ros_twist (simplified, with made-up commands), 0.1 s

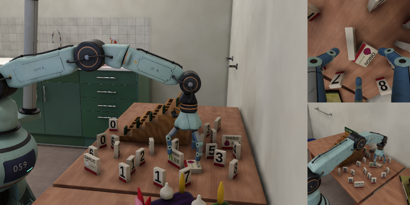R 629 230 889, -1 0 -100, 90 43 -1, 106, tips 0 -61 147, 53 30 147, -53 30 147. Base. Camera 975 -801 1333, -41 88 -24, 91 42 0

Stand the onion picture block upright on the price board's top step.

twist: {linear: {x: -0.004, y: 0.032, z: -0.045}, angular: {x: 0.00, y: 0.00, z: 0.00}}
gripper: {position: 0.106}
thumb: {thumb_x: 0.000, thumb_y: 0.000, thumb_z: 0.000}
index: {index_x: 0.000, index_y: 0.000, index_z: 0.000}
middle: {middle_x: 0.000, middle_y: 0.000, middle_z: 0.000}
cmd_vel: {linear: {x: 0.000, y: 0.000}, angular: {z: 0.00}}
